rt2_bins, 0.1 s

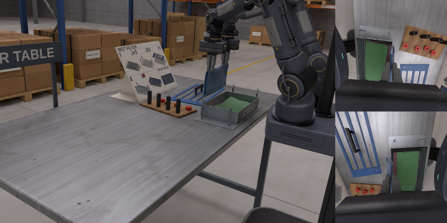R 450 -47 217, 0 0 -100, -100 -3 0, 5. L 446 122 217, 0 1 -100, 100 3 0, 6. Base. Camera -135 1411 491, 50 -80 -33, -84 -54 5

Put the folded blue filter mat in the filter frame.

0 129 127 125 128 128 128 245 130 127 125 128 128 128 238 128 128 128
